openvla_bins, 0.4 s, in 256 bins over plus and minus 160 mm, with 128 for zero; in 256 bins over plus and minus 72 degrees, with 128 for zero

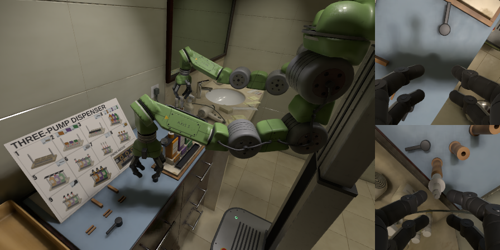R -38 -182 1174, -14 75 65, -93 13 -35, 23, tips 18 -20 147, 18 20 146, -18 19 147, -18 -19 147. L -144 169 691, -9 85 52, 100 10 0, 33, tips 19 24 146, 18 -24 147, -18 -25 146, -18 24 146. Base. Camera 650, 8 -85 -52

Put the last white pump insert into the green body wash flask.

127 138 134 128 128 128 48 128 128 128 128 128 128 128 128 128 128 128 128 128 128 128 128 128 128 66 128 128 128 128 128 128 128 128 128 128 128 128 128 128 128
